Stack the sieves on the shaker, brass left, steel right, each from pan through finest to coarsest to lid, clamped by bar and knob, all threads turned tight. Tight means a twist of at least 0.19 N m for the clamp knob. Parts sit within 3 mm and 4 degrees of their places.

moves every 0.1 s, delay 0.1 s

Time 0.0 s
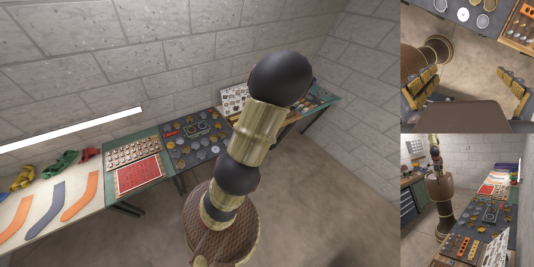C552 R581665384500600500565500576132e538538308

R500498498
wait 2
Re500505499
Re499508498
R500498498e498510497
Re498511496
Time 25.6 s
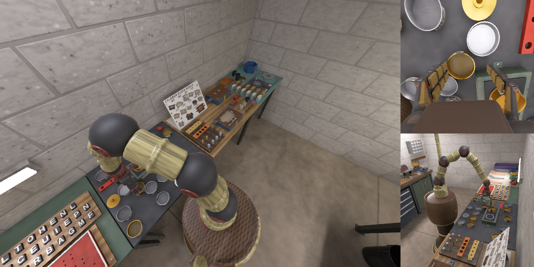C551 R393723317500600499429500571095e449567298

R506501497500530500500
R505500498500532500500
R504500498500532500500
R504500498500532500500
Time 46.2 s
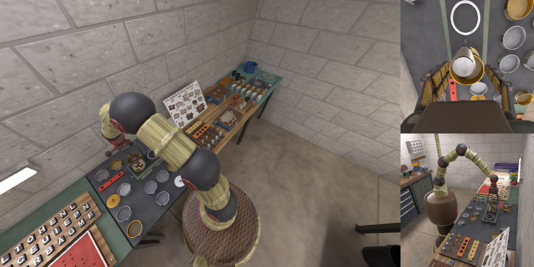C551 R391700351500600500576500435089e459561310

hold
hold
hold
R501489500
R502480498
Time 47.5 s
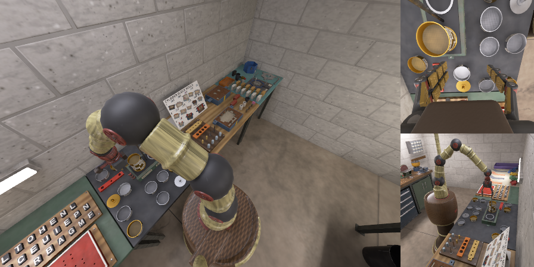C551 R395693323500600501576501435096e466551296

R511520454
R510520455
R511521455
R510521455
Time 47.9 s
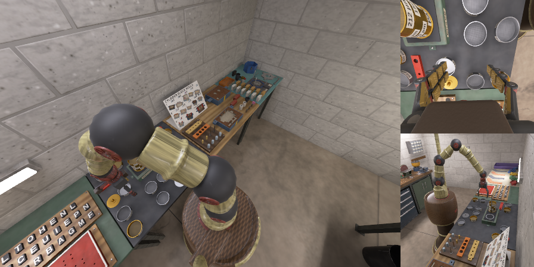C551 R399702303500600501576500435096e465552288

R510521455
R510522455
R511522455
R510521455
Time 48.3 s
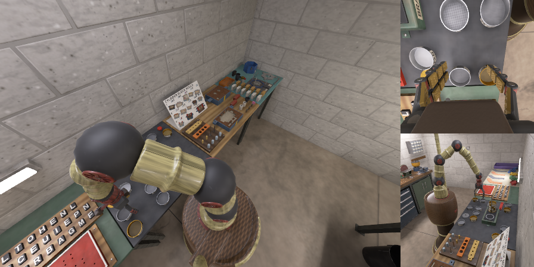C551 R402712283500600501576500435096e461555280

R509519459
R508517464
R507514470
R506511476
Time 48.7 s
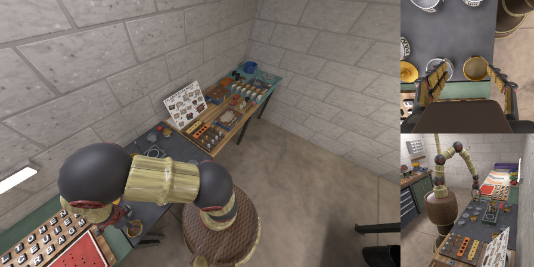C551 R405720268500600501576500435096e457559271

R505506484
R503503490
R502501495
hold
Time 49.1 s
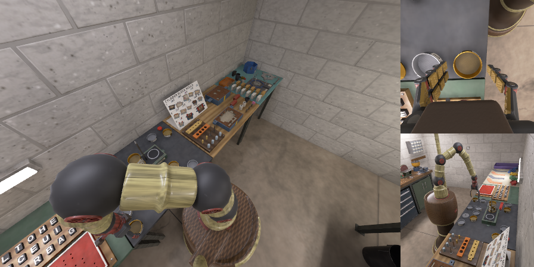C551 R407724260500600500576500435096e455562266

hold
hold
R501507500
R501516499500500500473
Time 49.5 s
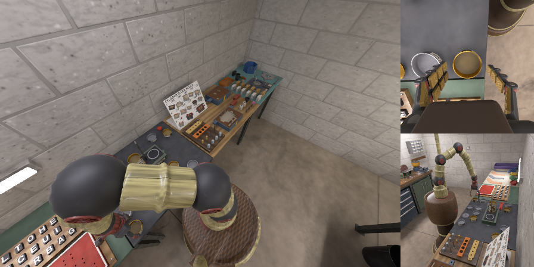C551 R407724260500600500576500435096e455562266

R501519499
R501515500
R502508501
hold
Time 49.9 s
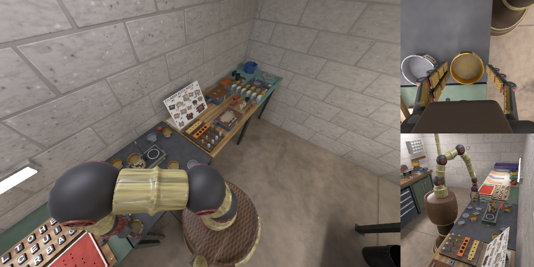C551 R407732260501600500576499435093e450567265

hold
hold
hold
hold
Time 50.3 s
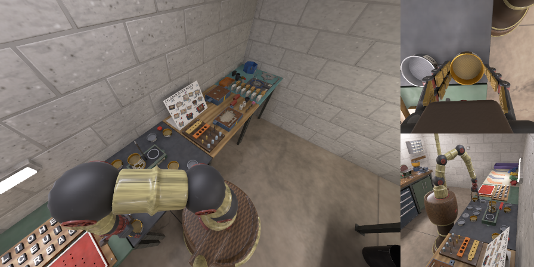C551 R407733260500600500576500435079e450568265

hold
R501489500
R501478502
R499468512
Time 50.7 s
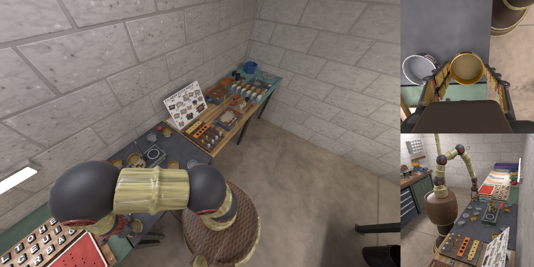C551 R407731260500600500576500435079e451567265

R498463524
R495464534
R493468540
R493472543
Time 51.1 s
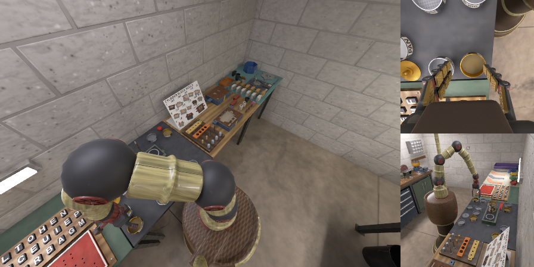C551 R405716271500600499576500435078e459558272

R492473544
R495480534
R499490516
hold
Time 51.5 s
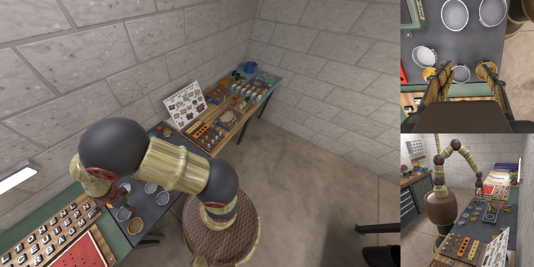C551 R402706286500600499576499435069e464553280

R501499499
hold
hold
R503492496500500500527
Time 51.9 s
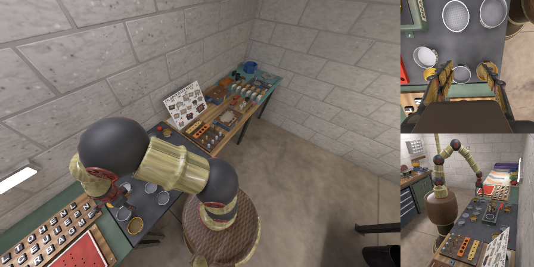C551 R402706287500600500576500435069e464553280

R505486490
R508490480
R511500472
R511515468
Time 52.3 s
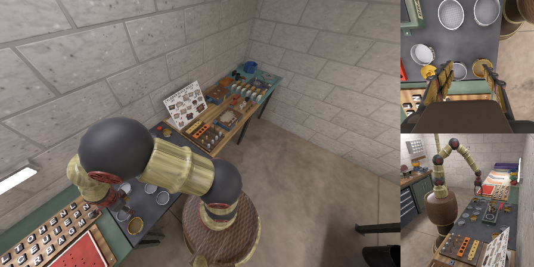C551 R404703280500600500576500435072e467550277

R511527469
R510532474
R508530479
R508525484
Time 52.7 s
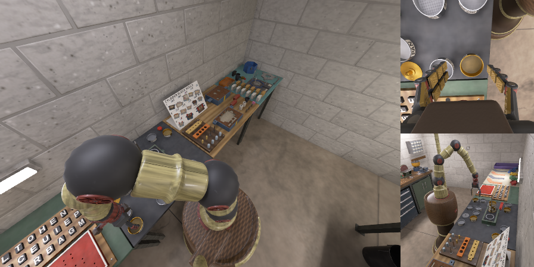C551 R408715268501600501576500435096e462555272

R507519488
R505513491
R502508495
R502503498
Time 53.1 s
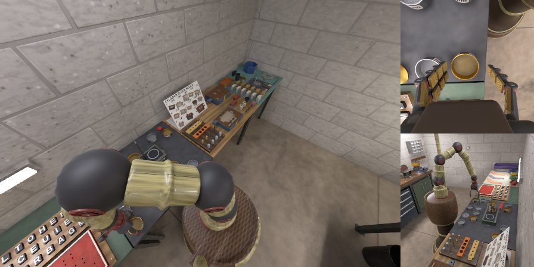C551 R410723263500600500576500435096e457560268

hold
hold
R499499500500488501500
R496501500500476501500
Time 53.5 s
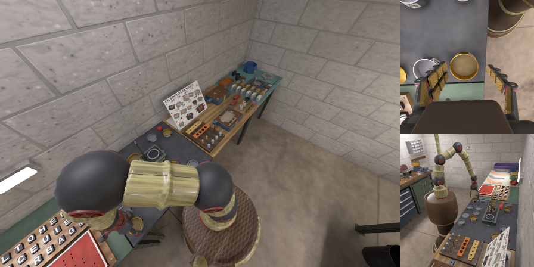C551 R410724263500600500578500437096e456561268

R496501500500470500500
R497501501500469500500
R498502501500469500500
R499503500500470500500
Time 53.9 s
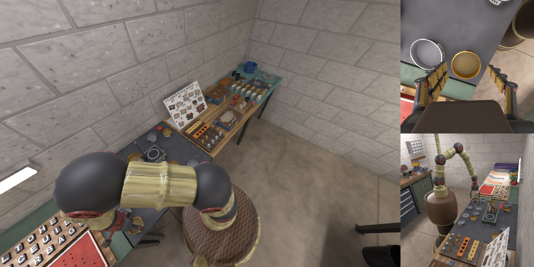C551 R408725263500600500597500477096e455562268

R500507500500476501500
R500511500500485501473
R501513500500493500500
R501511500
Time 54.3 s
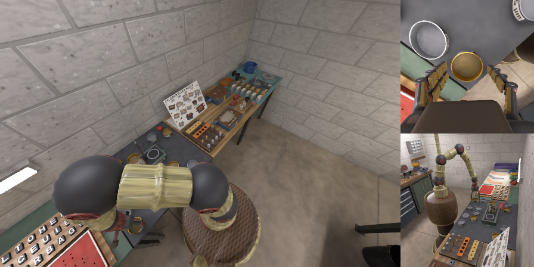C551 R407730263500600500600500508096e452565267

R502506500
hold
hold
hold
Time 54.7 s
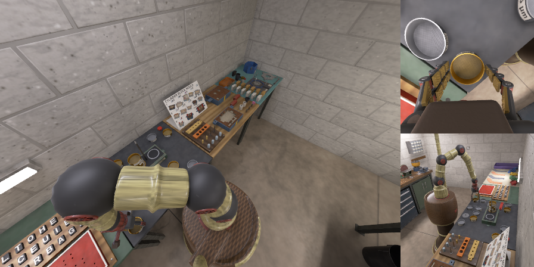C551 R407732263500600500600500508083e450568267

hold
R501499501
hold
hold
